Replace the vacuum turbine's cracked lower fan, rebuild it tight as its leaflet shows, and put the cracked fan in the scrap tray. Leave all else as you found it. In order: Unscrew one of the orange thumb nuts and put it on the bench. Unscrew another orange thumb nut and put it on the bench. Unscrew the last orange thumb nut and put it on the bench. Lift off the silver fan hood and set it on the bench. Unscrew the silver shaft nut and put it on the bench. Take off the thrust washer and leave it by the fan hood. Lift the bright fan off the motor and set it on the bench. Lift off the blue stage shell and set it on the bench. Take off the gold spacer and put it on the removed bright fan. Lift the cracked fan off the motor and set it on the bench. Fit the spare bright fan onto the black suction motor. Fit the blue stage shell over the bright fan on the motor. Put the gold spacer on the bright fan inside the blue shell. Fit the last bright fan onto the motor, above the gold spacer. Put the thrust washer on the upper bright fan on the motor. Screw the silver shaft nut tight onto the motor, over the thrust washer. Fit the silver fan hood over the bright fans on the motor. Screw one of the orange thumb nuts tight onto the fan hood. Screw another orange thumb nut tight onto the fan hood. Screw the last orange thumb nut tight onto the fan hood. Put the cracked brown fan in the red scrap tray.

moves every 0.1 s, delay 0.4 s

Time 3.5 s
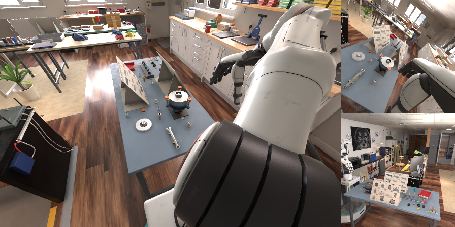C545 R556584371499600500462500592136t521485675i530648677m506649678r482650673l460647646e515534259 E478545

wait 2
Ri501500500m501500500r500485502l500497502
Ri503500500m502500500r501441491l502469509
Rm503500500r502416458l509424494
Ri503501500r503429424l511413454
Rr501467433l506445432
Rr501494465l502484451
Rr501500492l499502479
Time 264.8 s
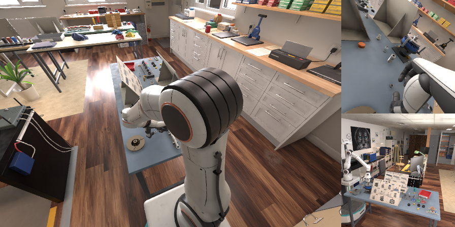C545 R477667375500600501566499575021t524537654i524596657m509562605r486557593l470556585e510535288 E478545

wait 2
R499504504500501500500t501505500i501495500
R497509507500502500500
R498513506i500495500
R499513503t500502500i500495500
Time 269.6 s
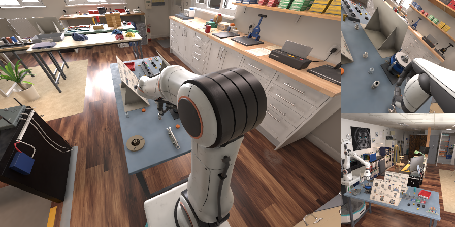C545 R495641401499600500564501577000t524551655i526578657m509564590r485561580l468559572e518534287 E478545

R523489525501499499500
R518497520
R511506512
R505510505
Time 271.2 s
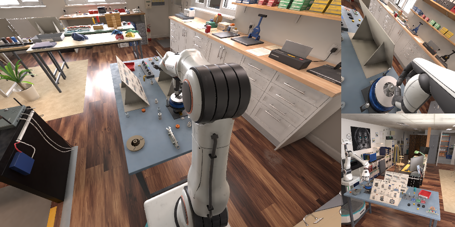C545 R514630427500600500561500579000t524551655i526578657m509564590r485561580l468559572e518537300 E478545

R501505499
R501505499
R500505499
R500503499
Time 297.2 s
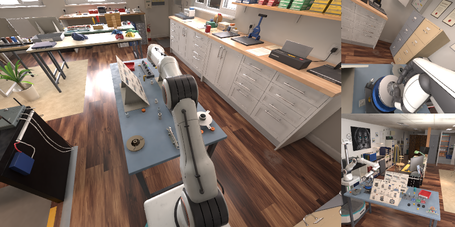C545 R511634426501600499597499474004t525549654i525585657m509562604r486558593l470556585e507557330 E478545

R502497499501455501500
R501498500501455501500
R501498500502460501500
R502498500502464501500
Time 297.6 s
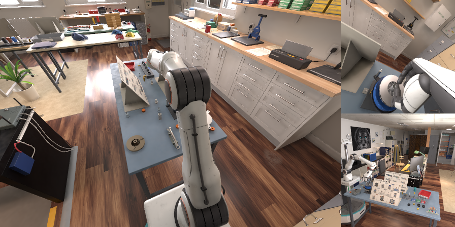C545 R511634427501600499594500534004t525549654i525585657m509562605r486558593l470556585e512544313 E478545

R502498499501467501500
R502498500501472501500
R501498500502477501500
R501498500501479501500
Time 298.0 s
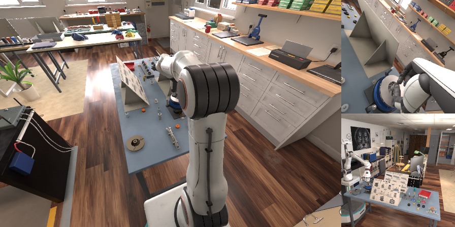C545 R512634427500600499555501584004t525549654i525585657m509562605r486558593l470556585e518537300 E478545

R502498500501480501500
R502498500501480501500
R501499500501480501500
R501499500500480501500
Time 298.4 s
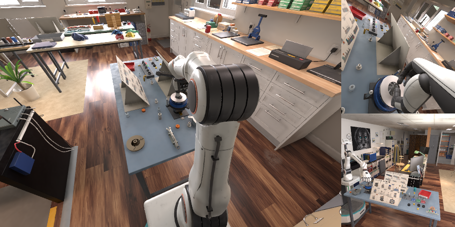C545 R512634428501600499517500599004t525549654i525585657m509562605r486558593l470556585e522536297 E478545

R501499500500480501500
R501499500500480501500
R500499500500479501500
R500499500500476501500
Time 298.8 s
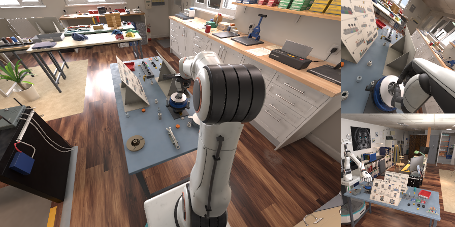C545 R512634428501600500486500599004t525549654i525585657m509562605r486558593l470556585e524537299 E478545

R500499501500472501500
R500500501500470501500
R499500500499467501500
R499500500499462501500
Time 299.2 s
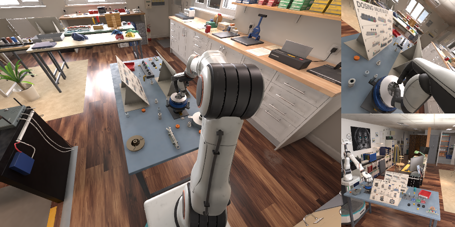C545 R512634428501600500456500590004t525549654i525585657m509562605r486558593l470556585e526538304 E478545

R499500500499459501500
R499500500498459501500
R499500499498459500500
R498500499498461500500
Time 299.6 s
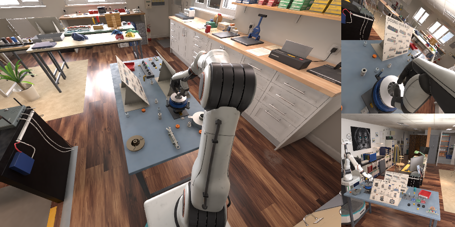C545 R511634429501600501419500559004t525549654i525585657m509562605r486558593l470556585e530545316 E478545

R498500498497465500500
R498500498497467500500
R498500499498474500500
R498500499498487500500
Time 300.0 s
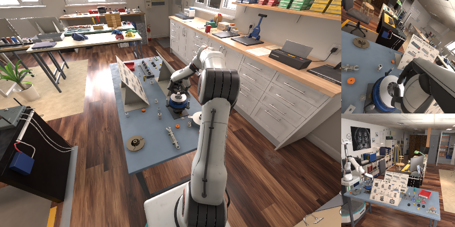C545 R511634429500600502400500500004t525549654i525585657m509562605r486558593l470556585e531558334 E478545

hold
hold
hold
hold
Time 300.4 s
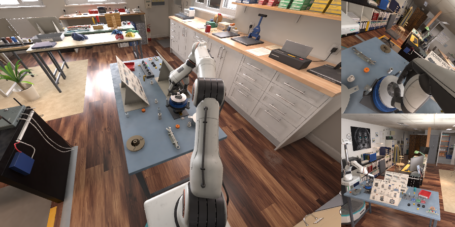C545 R510633429499600502409500458004t525549654i525585657m509562605r486558593l470556585e530571344 E478545

Rt499502501i500497500
Rt499504501i500495500
Ri500495500
Rt500499500i501495500
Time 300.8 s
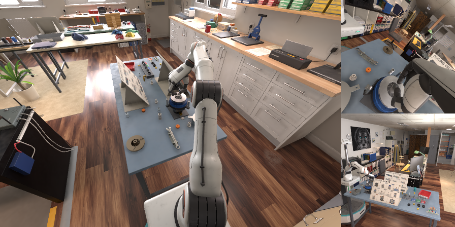C545 R510634429499600500410499457004t525549654i525585657m509562605r486558593l470556585e530572345 E478545

Ri501495500
Ri501494499
Rt500502499i500499499
Rt500506498i500498498m500500497r500500498l500500498
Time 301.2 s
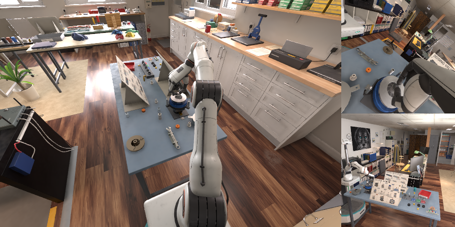C545 R510633429499600500409499457000t524551655i526581657m509562605r486558593l470556585e530572345 E478545

R501500499500501500500m500500495r500500496l500500496
R501500499500512500500i500497498r500500496
R501500499500525500500m500500496r500501496l501501497
R502499499501532500500m500500497l501501497
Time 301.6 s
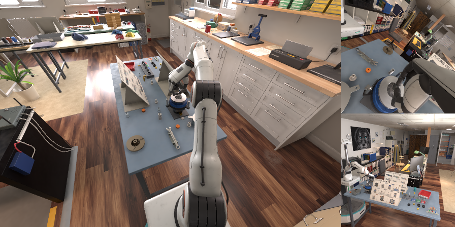C545 R510634429499600500410499457000t524549655i526578657m509562605r486558593l470556585e530572345 E478545

R502499499501536500500t502504499r500501498
R502499499502539500500
R502499498503542501500
R503499497503542501500
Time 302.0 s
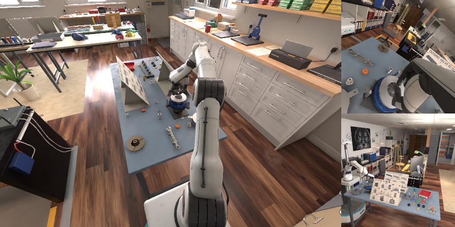C545 R510634429500600498402500481000t523551654i526579657m509562600r486558588l470556580e531562337 E478545

R502499497502542500500
R502499497502538499500
R501499497503533500500t501505498i501494497m500500498r500501498l500500499
R501499497503530500500i501493497m500500497r499501497l500501498
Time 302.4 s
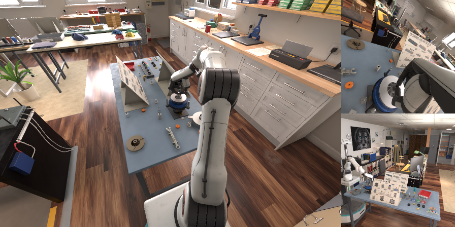C545 R511634429500600498408500540000t524551654i526579657m509562598r486558587l470557579e530547320 E478545

R501499497502528499500t501506498m500500496l500501497
R500499497501524499500i501492496m500501497r499501497
R500499497501521499500i502491496m500501497r500501497l500501498
R500499497501520499500t502507497i502491495m500501497l501501498
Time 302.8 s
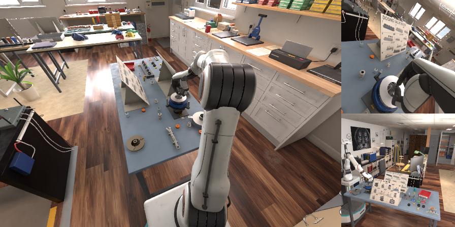C545 R512634429499600499443500582000t524552654i526580657m509562597r486559586l470557578e527539306 E478545

R500499497501521499500i502490495m500500497r500501497l500501498
R499499497500520499500
R499499497500520499500
R499499497501520500500m500501499r500501499l501500499
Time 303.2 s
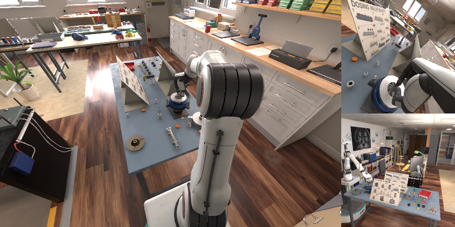C545 R512634429499600500475500597000t524552655i526580657m510563593r486560582l469558575e524537299 E478545

R499499496501520500500
R498499497500520499500
R498499497499523499500
R498499497500528499500
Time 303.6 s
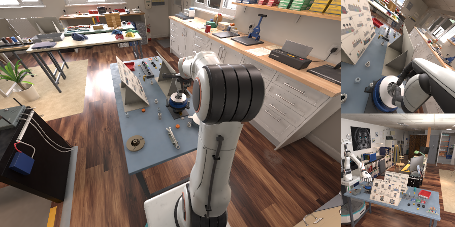C545 R512634428499600500507500600000t524552655i526580657m510563590r486560580l469559573e522536297 E478545

R498499497500532499500
R498499496500535499500
R497499497500540499500
R497499497500544499500
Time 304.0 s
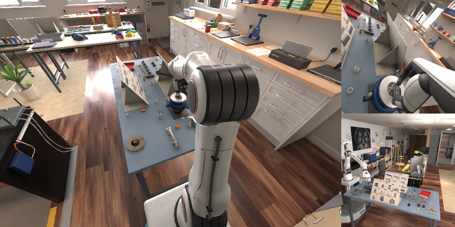C545 R512634428499600500540500592000t524553655i526580658m510564590r486561580l469559573e519537299 E478545

R496500497499545499500
R496500497499543500500
R496500498499542500500
R497500498499540500500
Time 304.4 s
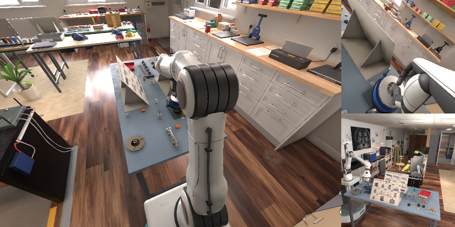C545 R512634427499600501583500555000t525552655i526580658m510564590r486561580l469559573e513542310 E478545

R497501499499538500500
R497501499499530500500
R498501499499524501500
R498501499499523501500
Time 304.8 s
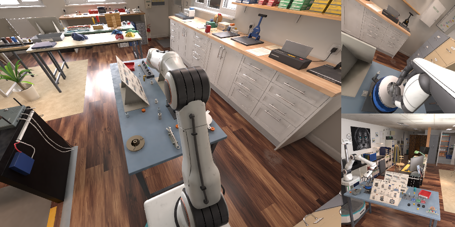C545 R511633427501600501600500493000t525553655i526580658m510564590r486561580l469559573e507554327 E478545

R498501498499522501500
R498501499499517501500
Rt499507497i502490494m500500499
hold
